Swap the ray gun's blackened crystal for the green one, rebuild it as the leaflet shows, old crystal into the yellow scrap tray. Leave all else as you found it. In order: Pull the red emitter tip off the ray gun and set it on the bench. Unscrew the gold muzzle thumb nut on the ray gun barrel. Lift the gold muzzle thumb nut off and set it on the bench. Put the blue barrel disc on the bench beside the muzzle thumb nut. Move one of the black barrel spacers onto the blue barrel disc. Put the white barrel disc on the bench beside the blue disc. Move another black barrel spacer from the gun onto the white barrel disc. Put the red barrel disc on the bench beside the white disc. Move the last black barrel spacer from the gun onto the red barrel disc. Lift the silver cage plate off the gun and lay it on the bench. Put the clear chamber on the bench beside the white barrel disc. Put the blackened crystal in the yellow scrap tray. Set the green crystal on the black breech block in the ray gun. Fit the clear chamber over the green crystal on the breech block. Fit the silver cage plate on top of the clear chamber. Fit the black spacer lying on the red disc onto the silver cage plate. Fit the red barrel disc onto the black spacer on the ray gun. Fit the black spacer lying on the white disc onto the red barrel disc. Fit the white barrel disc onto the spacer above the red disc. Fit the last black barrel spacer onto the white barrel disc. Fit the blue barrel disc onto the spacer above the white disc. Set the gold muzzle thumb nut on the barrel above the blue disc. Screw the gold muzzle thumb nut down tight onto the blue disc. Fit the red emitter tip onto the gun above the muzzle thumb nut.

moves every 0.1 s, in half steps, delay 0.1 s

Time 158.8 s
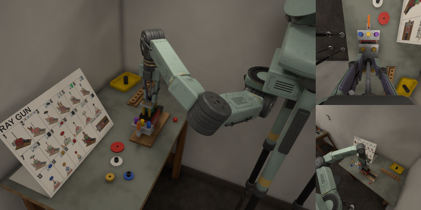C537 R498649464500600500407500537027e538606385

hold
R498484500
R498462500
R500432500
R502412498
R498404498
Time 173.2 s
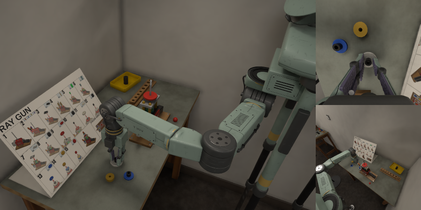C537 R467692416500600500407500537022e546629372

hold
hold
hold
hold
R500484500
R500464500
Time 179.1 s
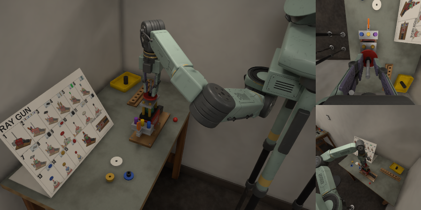C537 R497640464500600501407500537027e539599386

R495418492
R488434483500500500506
R474464460
R460486437498500500512e515502485
R451506422e514514477
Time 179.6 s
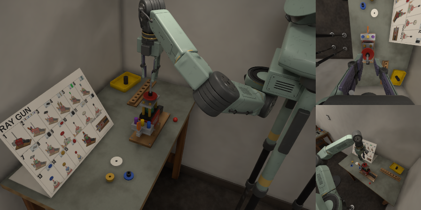C537 R494621458500600501407500537036e542593388

R446520417500500500506e512524473
R448542420
R455560430498500500507
R458576436
R463582443500500502506
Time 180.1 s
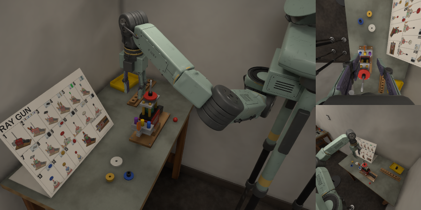C537 R482629439501600500407500537049e544600382

R465584445e516522476
R465586445500500500506e516514480
R467582447
R467588451498500502504
R474592458
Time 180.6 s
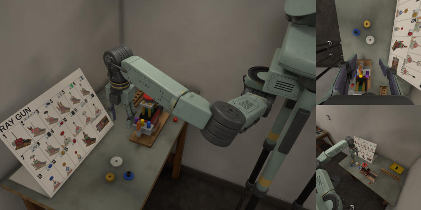C537 R471654423501600500407501537060e546611375

R481596468
R488600481500500500500
R493600493
R498586498
R500564500
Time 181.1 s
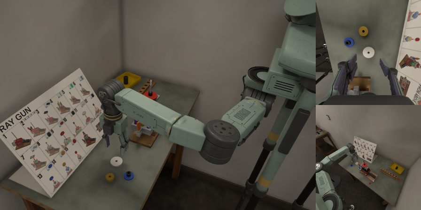C537 R467681417501600500407501537062e545624373

R500538500
R500516500
hold
hold
hold
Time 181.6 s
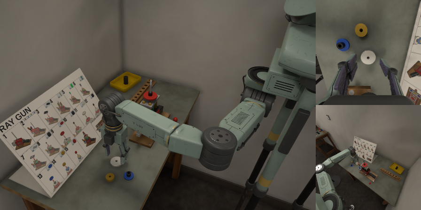C537 R467688417500600500407500537062e545627372

R500510500
R500520500500500500496
R500528500
R500528500500500500491
R500520502
R500510502
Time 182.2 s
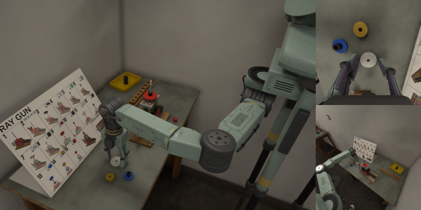C537 R467694416500600500407500537053e545629372

hold
hold
R500500500500500500488
hold
hold
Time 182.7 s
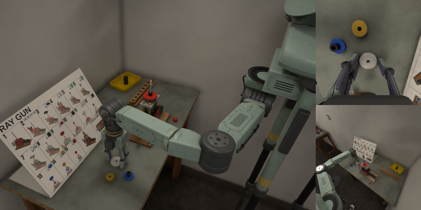C537 R467694417500600500407500537047e545630372

hold
hold
hold
R502484498
R500462498
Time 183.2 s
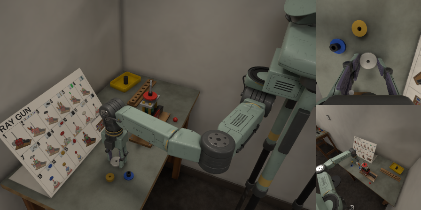C537 R467693417500600500407500537046e545629372

R500432500
R500410502
R502396504
R505392510
R512394521
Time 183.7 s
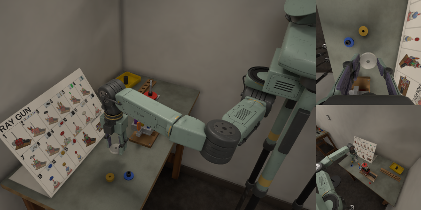C537 R467673417500600500407500537046e546620373

R519400530
R528406542
R533410549
R535410553
R535412555
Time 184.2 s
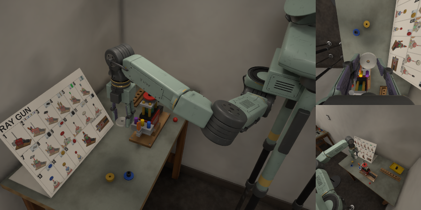C537 R475644429500600500407500537046e546604378

R533416555
R533416555
R538422561e489470529
R545432570e483480530
R551458578e479488528
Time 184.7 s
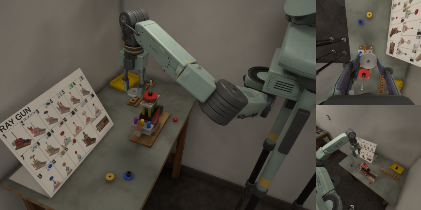C537 R485623445500600500407500537046e545594385

R554476585
R552492580
R543502568
R526516540
R512522519
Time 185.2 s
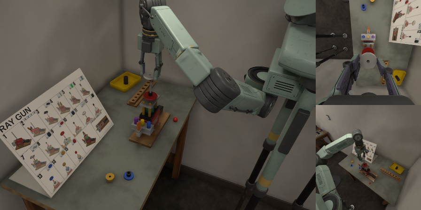C537 R497621463500600499407500537046e541591391

R505518506
hold
hold
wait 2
R498504500
R498506500
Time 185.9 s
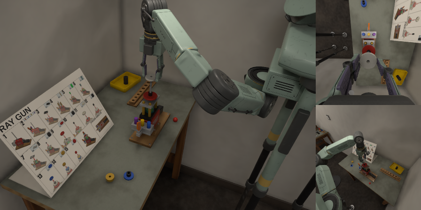C537 R498623464500600500407500537046e541592390

R498506500
R500508500
R500510500
R500510498
R500510498
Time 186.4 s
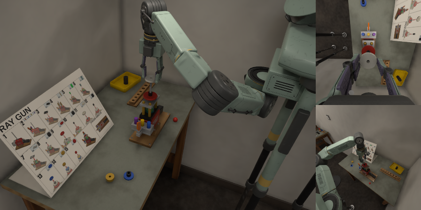C537 R498625464500600500407500537046e540593390

R500510500
hold
hold
hold
R500506500
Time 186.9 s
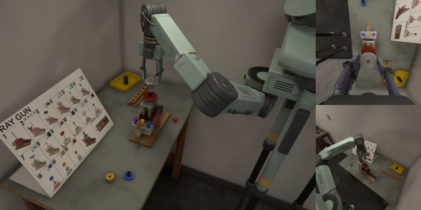C537 R498627464500600500407500537046e540593390

R500518500
R500536500
R500548500
R500548500
R500538500
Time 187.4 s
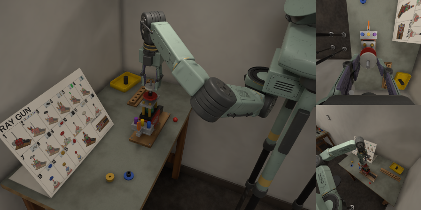C537 R498635464500600500407500537046e540596388

R500524500
R500514500500500500512
hold
hold
hold
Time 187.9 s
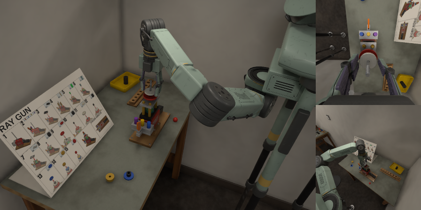C537 R498640464500600500407500537058e539599387

hold
hold
R500484500
R500464500
R500438500
R500422496
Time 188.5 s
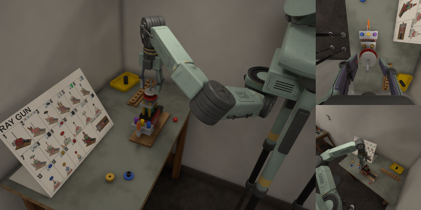C537 R497635464500600500407500537058e540596388

R497430484
R493452469500500500494
R484476439
R478494418500500500490
R475514406e532522457
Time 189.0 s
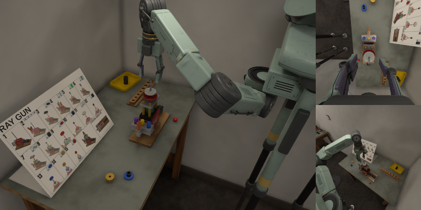C537 R495621455500600500407500537058e544594385

R475530402498500500487e534528455
R476548410e532532457
R479564422500500500486e540518460
R481574429e537520464
R484576431500500500497e529534465
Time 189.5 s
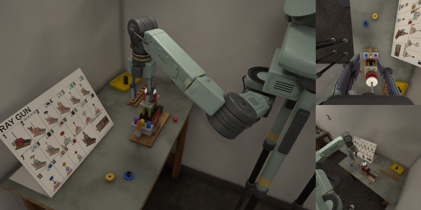C537 R489633431500600500407500537042e554601373

R484580433
R482580431500500500496
R482580431e532518477
R484576435498500502496e529508483
R486580437
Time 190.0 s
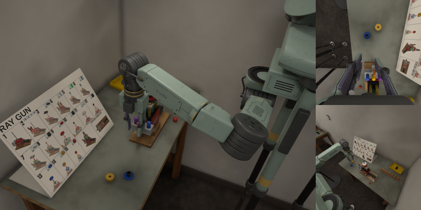C537 R484655413501600500407500537034e561610366

R485586445
R488594455500500500500
R493594469
R497582484
R497562494
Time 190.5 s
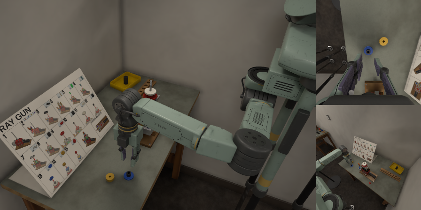C537 R481679400500600500407500537032e563622362

R500536498
R500516500
hold
hold
hold
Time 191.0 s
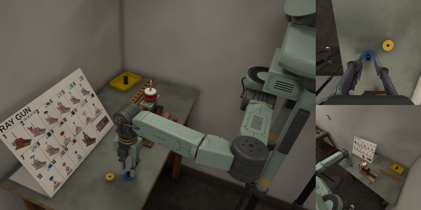C537 R481686400500600500407500537032e563625362

R500508500500500500497
R500520500
R500528500500500500496
R500528500500500500494
R500520500
R500510500
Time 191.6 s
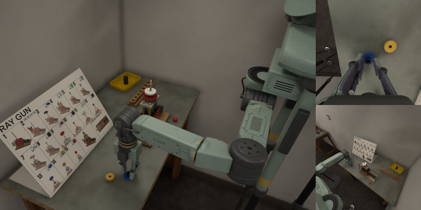C537 R481691400500600500407500537023e563627362

hold
hold
R500500500500500500489
hold
hold
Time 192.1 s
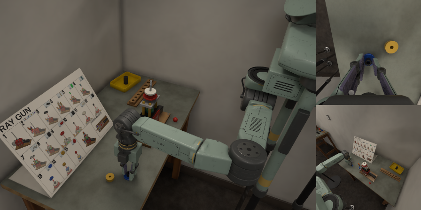C537 R481692400500600500407500537017e563628362

hold
hold
hold
R500482500
R500462500
R500432502
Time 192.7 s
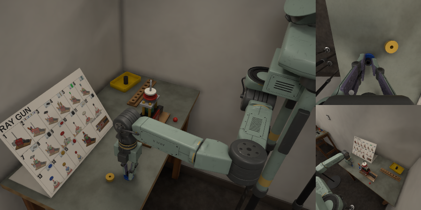C537 R481689400500600500407500537016e563626362

R503408508
R506394520
R509398531
R510404547
R513410557
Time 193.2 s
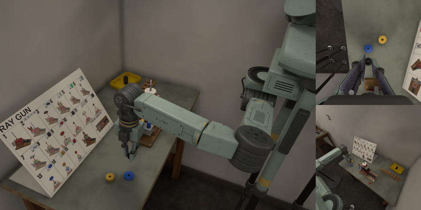C537 R482664405500600500407500537016e562612365

R516414565
R518414567
R518416569
R519416571
R517416573e469468533
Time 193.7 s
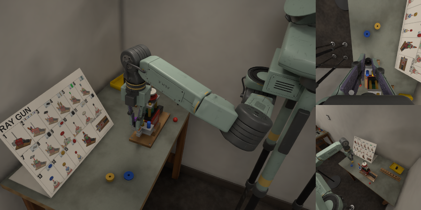C537 R486644421500600500407500537016e559602370

R517418571e459486534
R519424575e455486538
R522436582e454484542
R525454594e456480546
R525476600
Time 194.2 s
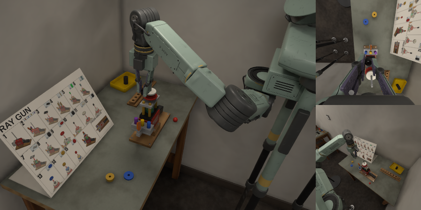C537 R492621443500600500407500537016e547594383

R523492594
R519502579
R515516549
R506524526
hold
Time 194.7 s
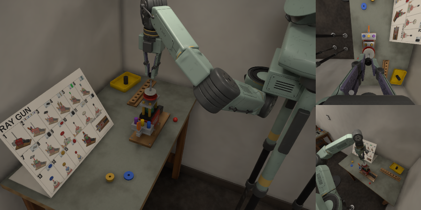C537 R498621463500600500407500537016e541591391

R500506502
hold
hold
hold
R500504498
R500508498
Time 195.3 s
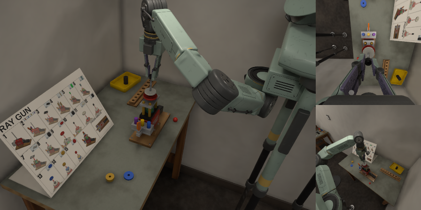C537 R498623464500600500407500537016e541592390

R498510498
R498510500
R500510500
R502508500
R500508500
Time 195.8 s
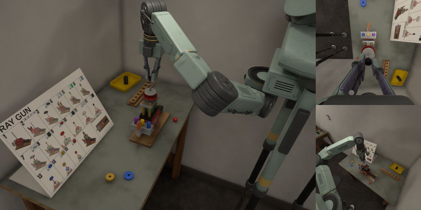C537 R498625464500600500407500538016e540593390

R500506500
R500504500
hold
hold
R500516500
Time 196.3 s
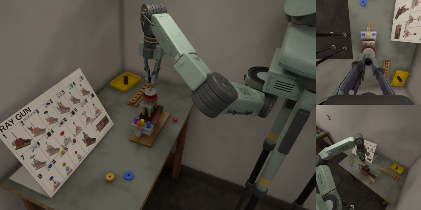C537 R498627464500600500407500537016e540594389

R500534500
R500546500
R500550500
R500536500
R500518500500500500511
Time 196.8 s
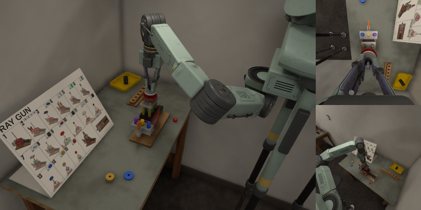C537 R497637464500600500407500537016e539598387

R500506500
hold
hold
R500500500
hold
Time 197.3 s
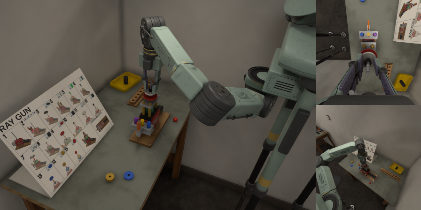C537 R498638464500600500407500537027e539599387

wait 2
R500484500
R500466500
R500442498
R499428494500500500503
R496438480
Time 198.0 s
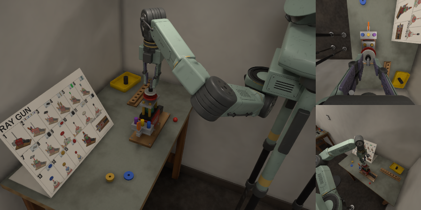C537 R497627463500600500407500537028e540594389

R490462461500500500506
R482484431
R476500410500500500504e532514461
R473518404
R475536408498500500504
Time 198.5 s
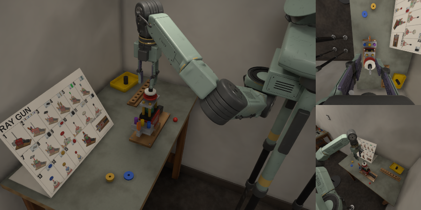C537 R492623445500600501407500537038e547596381

R478554418e534524459
R481568425498500500503e541514462
R481576427e535526465
R481580429500500500503e527542465
R482580433
